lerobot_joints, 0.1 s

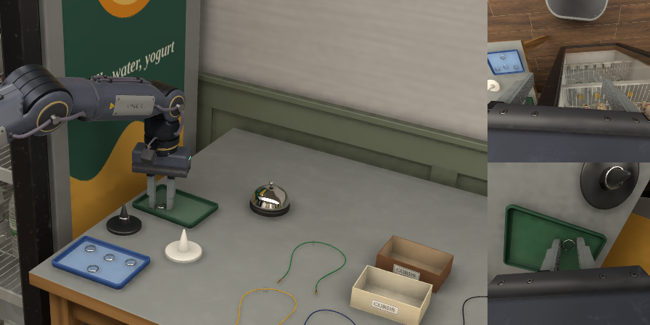R joints 5 75 -2 30 -19 73 -30, 687 -262 17, 0 0 -100, -50 87 0, 25. L joints -44 28 2 84 -15 83 50, 375 -38 314, 0 0 -100, 0 100 0, 110. Torso joints 467. Camera -394 -1238 846, 73 52 -45, 60 -80 5
{"right_j1.pos": 5.2, "right_j2.pos": 75.0, "right_j3.pos": -1.9, "right_j4.pos": 30.3, "right_j5.pos": -18.8, "right_j6.pos": 73.5, "right_j7.pos": -30.5, "right_grip.pos": 23, "left_j1.pos": -44.2, "left_j2.pos": 28.0, "left_j3.pos": 2.2, "left_j4.pos": 84.2, "left_j5.pos": -14.9, "left_j6.pos": 82.9, "left_j7.pos": 50.1, "left_grip.pos": 100, "t1.pos": 467.5}

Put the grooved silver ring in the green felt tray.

{"right_j1.pos": 5.2, "right_j2.pos": 75.0, "right_j3.pos": -1.9, "right_j4.pos": 30.3, "right_j5.pos": -18.8, "right_j6.pos": 73.5, "right_j7.pos": -30.5, "right_grip.pos": 27, "left_j1.pos": -44.2, "left_j2.pos": 28.0, "left_j3.pos": 2.2, "left_j4.pos": 84.2, "left_j5.pos": -14.9, "left_j6.pos": 82.9, "left_j7.pos": 50.1, "left_grip.pos": 100, "t1.pos": 467.5}
